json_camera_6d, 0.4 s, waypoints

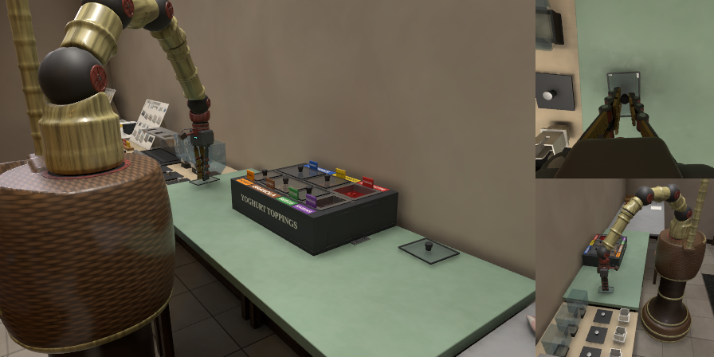R -249 -16 1604, 3 96 29, 66 20 -72, 15. Base. Camera 491, -3 -96 -29
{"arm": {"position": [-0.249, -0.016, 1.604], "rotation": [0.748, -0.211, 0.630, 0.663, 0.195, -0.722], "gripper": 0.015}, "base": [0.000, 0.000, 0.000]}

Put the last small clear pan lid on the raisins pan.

{"arm": {"position": [-0.192, -0.101, 1.501], "rotation": [0.765, -0.206, 0.610, 0.643, 0.205, -0.738], "gripper": 0.000}, "base": [0.000, 0.000, 0.000]}
